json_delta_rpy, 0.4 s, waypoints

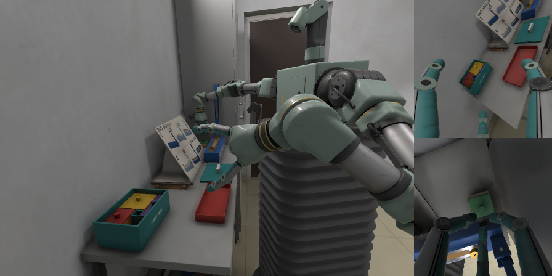R 388 -723 962, -6 -5 -100, -90 -44 8, 26, tips 0 -21 147, 18 11 146, -18 10 146. L 427 249 1112, 53 -73 -43, -83 -55 -10, 142, tips 0 82 147, 71 -41 147, -71 -41 147. Base. Camera 494 736 1279, -9 -97 -24, -99 11 -6

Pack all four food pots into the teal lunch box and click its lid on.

{"right": {"position": {"x": 0.6, "y": -3.4, "z": -56.6}, "rotation": {"roll": 2.0, "pitch": -0.6, "yaw": 0.9}, "index": {"index_x": 0.0, "index_y": 0.1, "index_z": 0.0}, "middle": {"middle_x": 0.3, "middle_y": 0.0, "middle_z": 0.0}}, "left": {"position": {"x": -0.1, "y": 0.2, "z": 0.1}, "rotation": {"roll": -0.1, "pitch": 0.0, "yaw": 0.0}}, "base": {"forward": 0.0, "left": -0.1, "turn_left": 0.0}}
